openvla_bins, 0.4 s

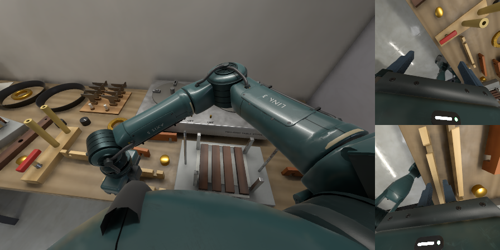R -172 187 458, 0 67 74, 17 -73 66, 27. L -539 46 333, 0 67 74, 80 -44 40, 110. Base. Head -18 48. Camera 1316, 0 -67 -74

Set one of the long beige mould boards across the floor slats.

128 135 136 128 128 128 62 128 128 128 128 128 128 255 128 128 128 128 128
